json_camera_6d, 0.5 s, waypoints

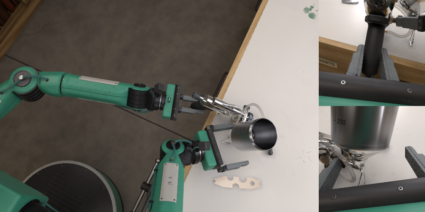R 236 118 962, 96 -12 27, 23 87 -44, 110. L 136 3 1043, 99 16 -1, -16 96 -22, 25. Camera 1926, -8 -32 -94
{"right": {"position": [0.236, 0.118, 0.962], "rotation": [0.178, -0.478, -0.860, 0.230, 0.870, -0.436], "gripper": 0.110}, "left": {"position": [0.136, 0.003, 1.043], "rotation": [0.021, -0.216, -0.976, -0.156, 0.964, -0.217], "gripper": 0.025}}

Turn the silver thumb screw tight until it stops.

{"right": {"position": [0.239, 0.125, 0.980], "rotation": [0.182, -0.497, -0.849, 0.220, 0.862, -0.457], "gripper": 0.110}, "left": {"position": [0.136, 0.003, 1.044], "rotation": [0.020, -0.211, -0.977, -0.159, 0.964, -0.211], "gripper": 0.000}}
